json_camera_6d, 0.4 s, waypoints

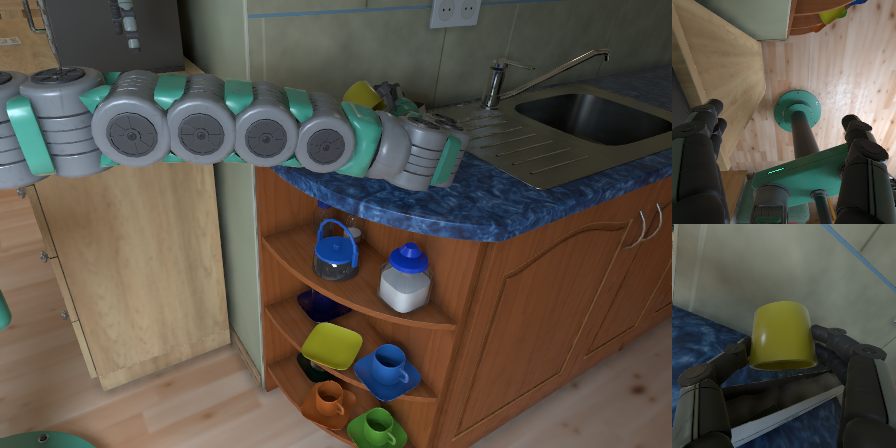R 66 -250 1001, -43 -47 77, 78 -63 5, 59, tips 0 -40 145, 12 35 146, -12 38 146. L -375 -342 867, -5 84 55, 44 51 -74, 126, tips 0 75 145, 12 -74 147, -12 -74 147. Camera 928, 5 -84 -55
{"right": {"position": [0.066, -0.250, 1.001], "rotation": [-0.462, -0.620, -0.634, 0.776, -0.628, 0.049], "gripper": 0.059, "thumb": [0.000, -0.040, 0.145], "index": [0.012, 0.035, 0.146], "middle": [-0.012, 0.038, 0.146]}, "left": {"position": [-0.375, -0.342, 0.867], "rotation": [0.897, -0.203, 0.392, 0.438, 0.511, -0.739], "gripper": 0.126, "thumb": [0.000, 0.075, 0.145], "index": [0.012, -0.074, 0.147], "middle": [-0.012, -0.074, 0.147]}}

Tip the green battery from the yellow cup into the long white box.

{"right": {"position": [0.073, -0.246, 0.997], "rotation": [-0.318, -0.597, -0.736, 0.844, -0.532, 0.067], "gripper": 0.044, "thumb": [0.000, -0.005, 0.135], "index": [0.012, 0.009, 0.140], "middle": [-0.012, 0.009, 0.139]}, "left": {"position": [-0.375, -0.342, 0.867], "rotation": [0.897, -0.202, 0.392, 0.438, 0.511, -0.739], "gripper": 0.126, "thumb": [0.000, 0.075, 0.145], "index": [0.012, -0.074, 0.147], "middle": [-0.012, -0.074, 0.147]}}
